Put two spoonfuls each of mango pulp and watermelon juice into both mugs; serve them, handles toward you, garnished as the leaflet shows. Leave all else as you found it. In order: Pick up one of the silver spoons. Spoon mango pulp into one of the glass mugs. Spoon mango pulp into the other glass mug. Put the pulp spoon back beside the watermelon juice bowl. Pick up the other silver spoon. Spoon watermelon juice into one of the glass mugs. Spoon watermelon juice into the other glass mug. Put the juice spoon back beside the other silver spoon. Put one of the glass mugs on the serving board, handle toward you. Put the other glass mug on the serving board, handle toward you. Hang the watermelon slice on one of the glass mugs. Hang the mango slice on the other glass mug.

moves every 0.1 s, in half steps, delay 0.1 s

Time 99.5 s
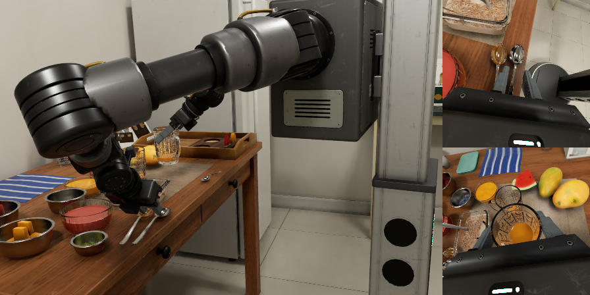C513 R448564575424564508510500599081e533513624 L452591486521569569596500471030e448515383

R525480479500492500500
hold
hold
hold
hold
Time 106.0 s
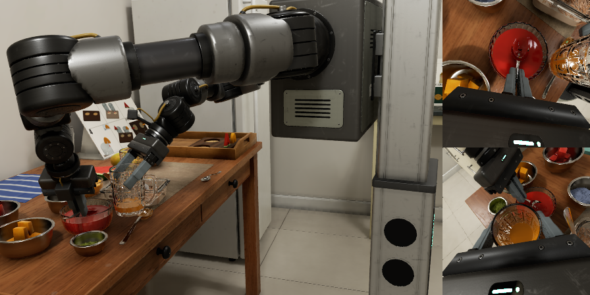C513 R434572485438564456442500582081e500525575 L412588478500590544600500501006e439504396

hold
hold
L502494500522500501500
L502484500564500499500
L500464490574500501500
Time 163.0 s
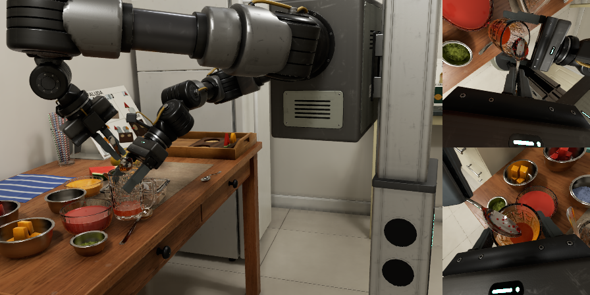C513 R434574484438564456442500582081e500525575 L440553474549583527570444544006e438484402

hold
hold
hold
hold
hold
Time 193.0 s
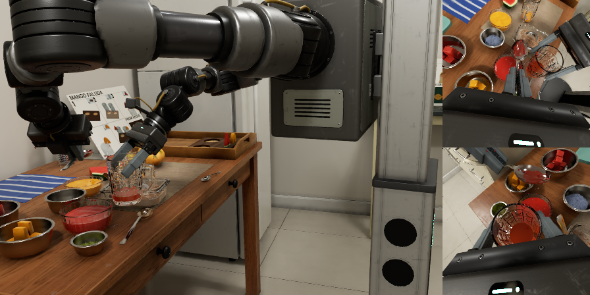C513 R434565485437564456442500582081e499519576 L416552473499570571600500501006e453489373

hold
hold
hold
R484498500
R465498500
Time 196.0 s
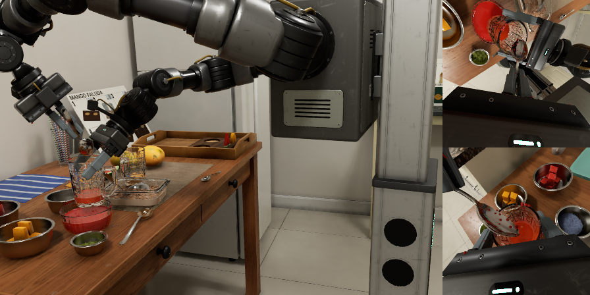C513 R411565485437564456442500582081e495515563 L417540476551583523567445550006e438464429

R557496503
R583498503499500498500
R592498503 L502500500501502502500
R586498502 L500518498507510516500
R567496501 L499538496514518530500
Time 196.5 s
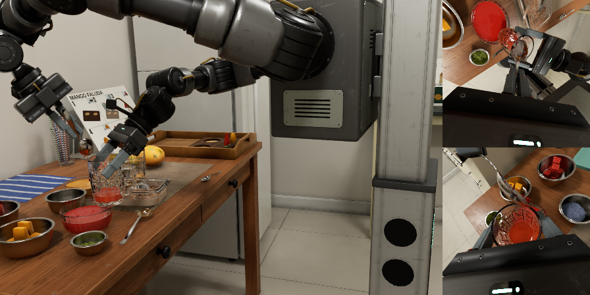C513 R425565485438564456442501582081e497518572 L417540476551583523567445550006e438464429

R539498499 L497554495523526544500
R517498498 L493562496527530551500
L490566498528534556500
L490566500528534556500
L489574502527532553500
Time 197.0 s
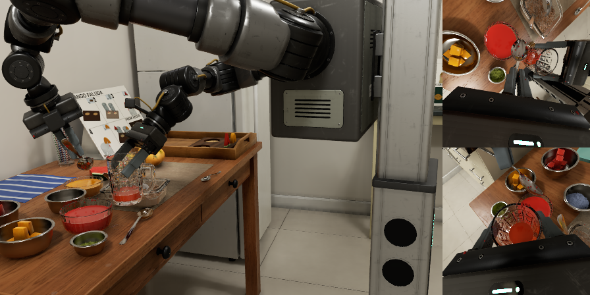C513 R434565485438565456442501582081e499519576 L415553475525592529591467525006e439471408

L489586502526530549500
L489594504519520535500e501576459
L490598506510512521500
L494584507
L498568508
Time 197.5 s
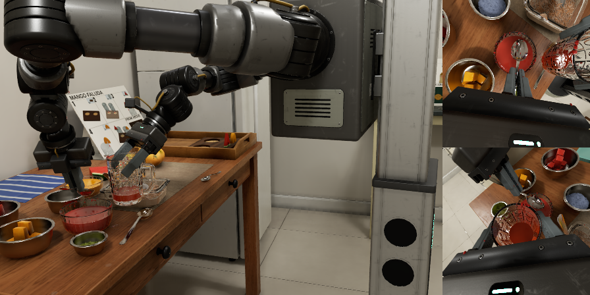C513 R434565485438565456442501582081e499519576 L412574476501591542600499502006e440486396

L500548508
L503538507
L503530507498500500500
L501526506
L501514506
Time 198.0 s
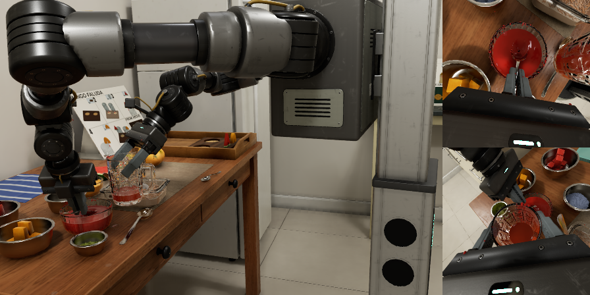C513 R434565485438565456442501582081e499519576 L412587477500591542600500501006e438493400

hold
hold
L502496499508500502500
L503480497548500499500
L502452490584500499500
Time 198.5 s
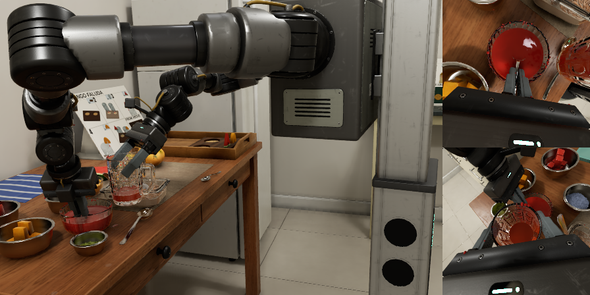C513 R434565485438565456442501582081e499519576 L412589478500590543600500501006e437495400

L500418484569498502500
L503396488530500503500
L508390500502500500500e519448470
L513400497492500500500
L515412489
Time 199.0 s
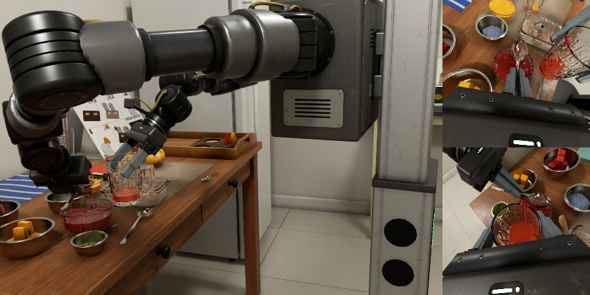C513 R434565485438565456442501582081e499519576 L413570476499567574600500501006e449497379

L515424481496502499500
L513442480
L509454486
L507474496
hold
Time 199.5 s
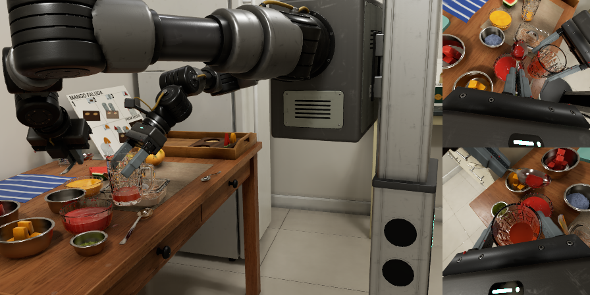C513 R434565485438565456442501582081e499519576 L416553473500570572600500501006e453490373

hold
hold
hold
hold
hold
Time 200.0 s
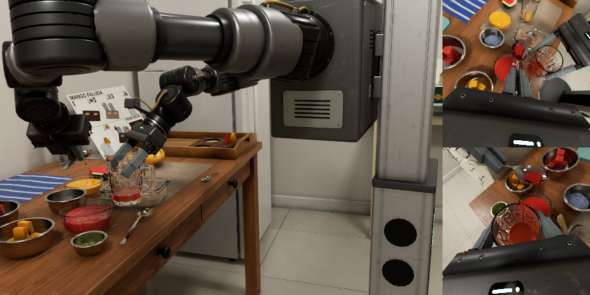C513 R434565485438565456442501582081e499519576 L416552473500570571600500500006e453489373

hold
hold
hold
hold
hold
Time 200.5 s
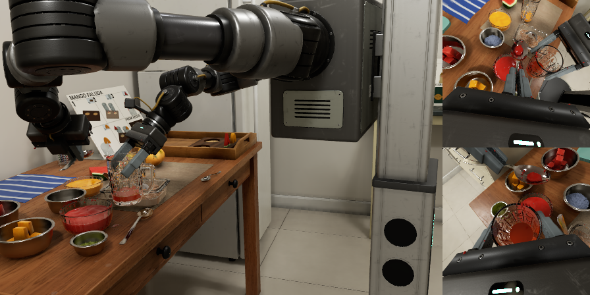C513 R434565485438565456442501582081e499519576 L416552473500570571600500500006e453489373

hold
hold
hold
R484498500
R465496500
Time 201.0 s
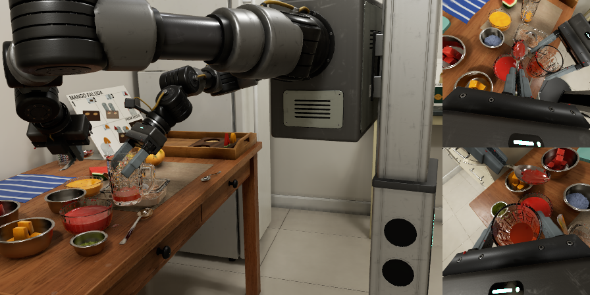C513 R434565485438565456442501582081e499519576 L416552473500570571600500500006e453489373

R445496499
R435496497500500502500
R429498498
R433496499 L502498500499498498500
R442494501 L504490499487494485500
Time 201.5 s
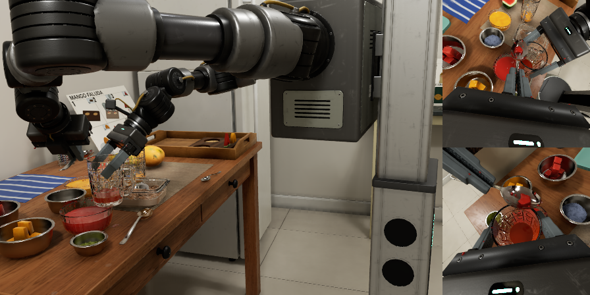C513 R420565485438564455442501582081e497517569 L416552473500570571600500500006e453489373

R459496501 L506482499474488469500
R479496501 L507474504462484458500
L509472506458482451500
R500496502 L506470508455480448500e455432605
L504470507455480448500
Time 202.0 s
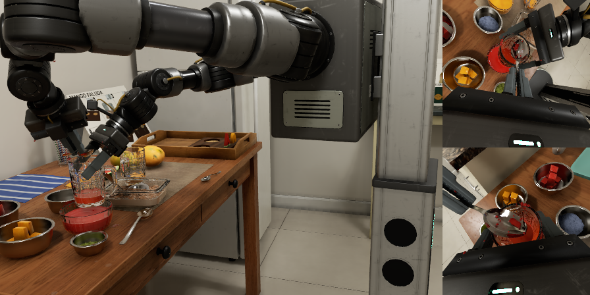C513 R411565484438564455442501582081e495515563 L417548473513582556596475513006e447481384

L500472508453480448500
L500472510455480448500
L499476512459480454500e477452653
L499480512468484462500e490458641
L499486506479490477500e500468597
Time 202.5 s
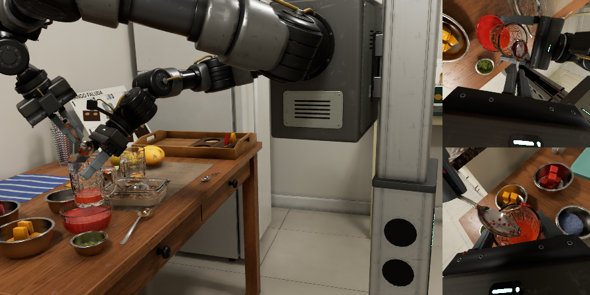C513 R411565484438564455442501582081e495515563 L417542475543585529574448543006e438468416

L500492502e502488544
hold
R502496499
hold
hold
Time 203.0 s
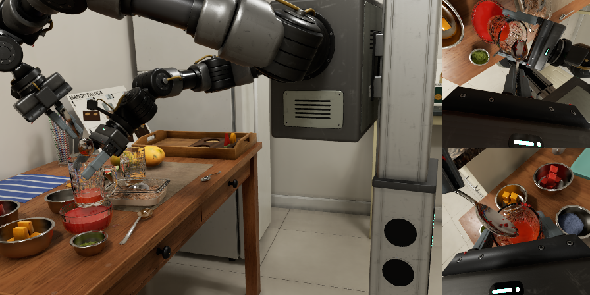C513 R411565484438564455442501582081e495515563 L417540476551583523566445551006e438464429

hold
hold
hold
hold
R529498501
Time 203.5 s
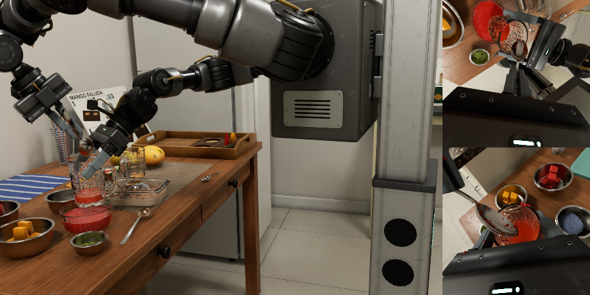C513 R411565485438564455442501582081e495515563 L417540476551583523566445551006e438464429

R557498503
R583498503
R592498503 L504500501501502502500
R586498502 L502518499507510516500
R567498501502500500500 L499538496516520530500
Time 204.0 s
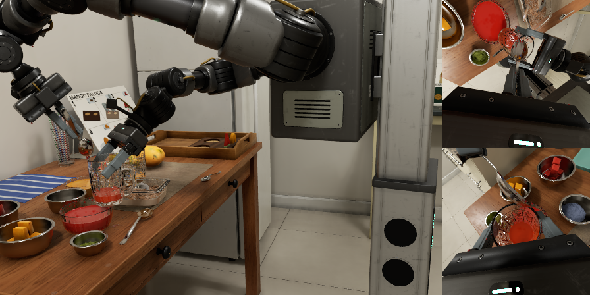C513 R425565485437564456442500582081e497518572 L417540476551583523567445550006e438464428

R541500501 L495554495523526544500
R517500498 L493560496527530551500
L490564498528532556500
L490566500526534555500
L489576502527532553500
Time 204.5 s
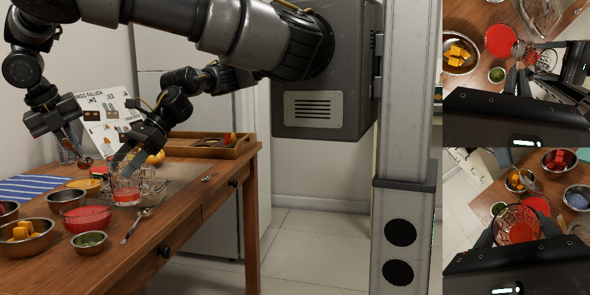C513 R434565485437564456442499582081e499519576 L415553475525592530591467525006e439471408

L489584504526530549500e509568434
L491596504519522535500e501574461
L490598506510512521500e493568488
L494584507e489552512
L498566508
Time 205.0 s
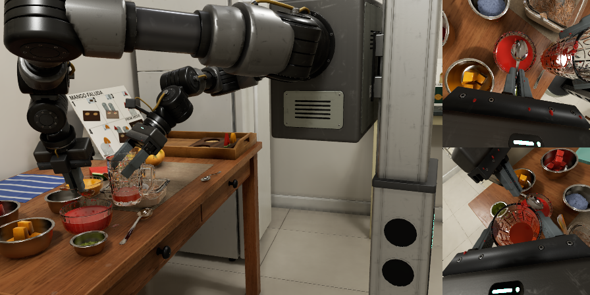C513 R434565485437564456442499582081e499519576 L413574476501590543600499501006e440486396

L501550506
L501538506498500501500
L503532507
L500526508
L501514504
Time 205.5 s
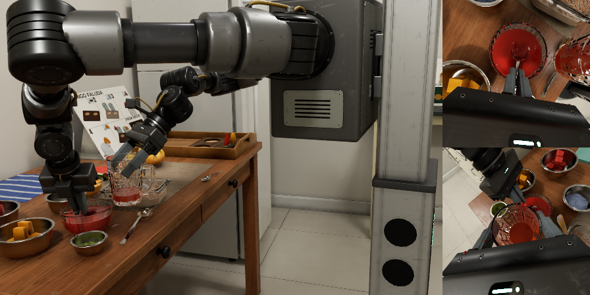C513 R434565485437564456442499582081e499519576 L412587478500591542600500501006e438493400

L501504502
hold
L502496500508500500500
L502478499548500499500
L502452490584500499500
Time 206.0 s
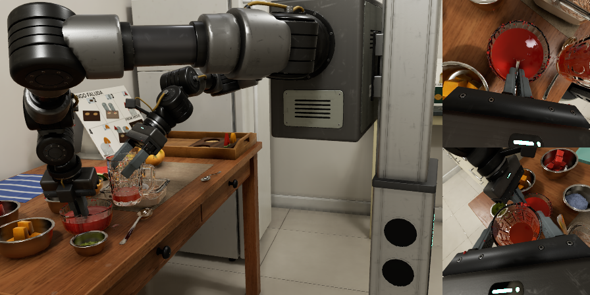C513 R434565485437564456442499582081e499519576 L412589478499590543600500501006e437494400

L500420482569500502500
L501396486530500503500
L508390500502500500500e519448470
L515400499492500500500
L515412489
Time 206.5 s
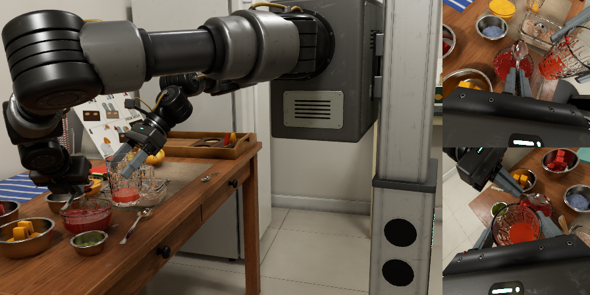C513 R434565485437564456442499582081e499519576 L413571476499567574600500501006e449497379

L515424481496502499500
L513442478
L509456488
L507474496498500500500
hold
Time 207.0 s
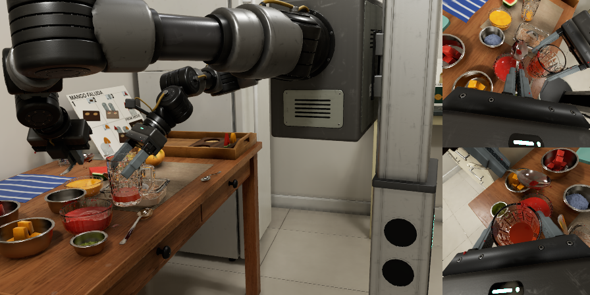C513 R434565485437564456442499582081e499519576 L416553473500570572600500501006e453490373

hold
hold
hold
hold
hold
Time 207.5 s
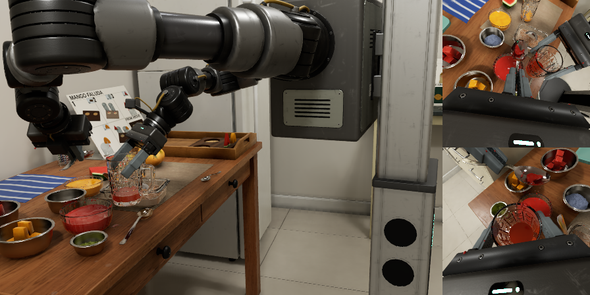C513 R434565485437564456442499582081e499519576 L416552472500570571600500501006e453489373

hold
hold
hold
hold
hold
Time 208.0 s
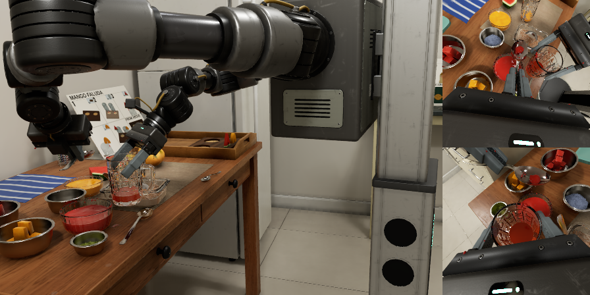C513 R434565485437564456442499582081e499519576 L416552473500570571600500501006e453489373

hold
hold
hold
hold
hold
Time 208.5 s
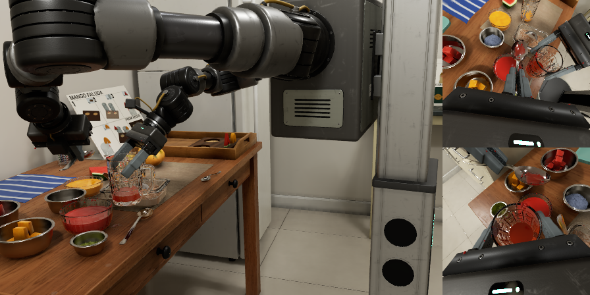C513 R434565485437564456442499582081e499519576 L416552473500570571600500501006e453489373

hold
hold
hold
hold
hold
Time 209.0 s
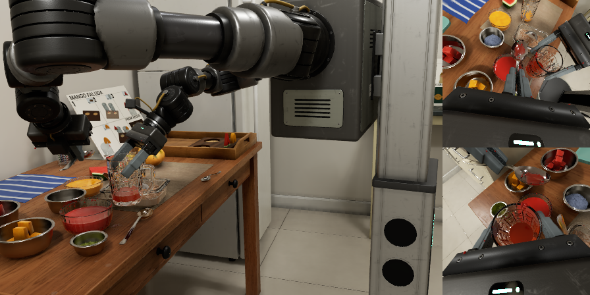C513 R434565485437564456442499582081e499519576 L416552473500570571600500501006e453489373

hold
hold
hold
hold
hold
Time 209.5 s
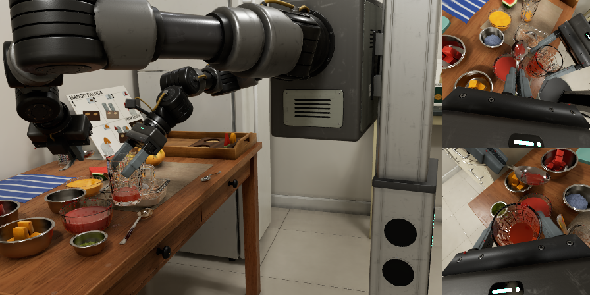C513 R434565485437564456442499582081e499519576 L416552473500570571600500501006e453489373

hold
hold
hold
hold
hold
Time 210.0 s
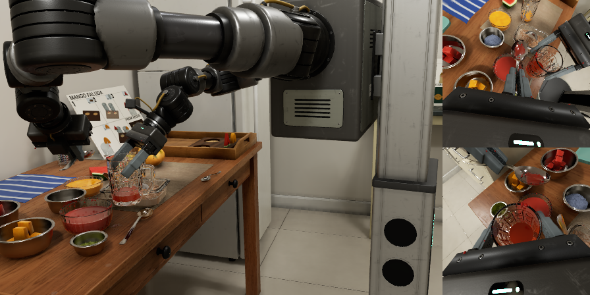C513 R434565485437564456442499582081e499519576 L416552473500570571600500501006e453489373

hold
hold
hold
hold
hold
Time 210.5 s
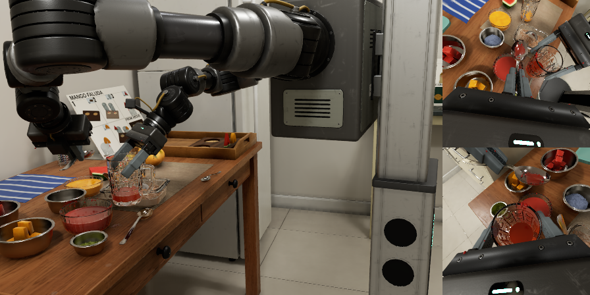C513 R434565485437564456442499582081e499519576 L416552473500570571600500501006e453489373

hold
R484496500
R465496500
R445496499
R434498499
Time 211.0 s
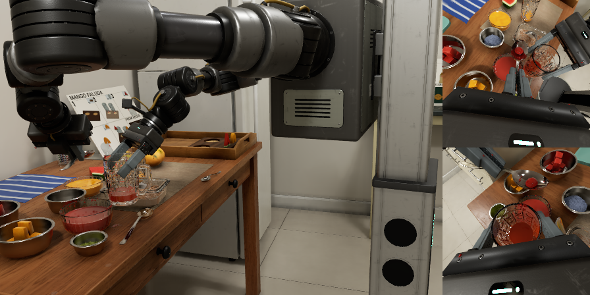C513 R430565485437564456442500582081e498519574 L416552473500570571600500501006e453489373

R428496500
R433496499 L502498500499500498500
R445494499498500500500 L502492500490496489500
R459496501 L504486499482492479500
R477496501 L506482501476488472500
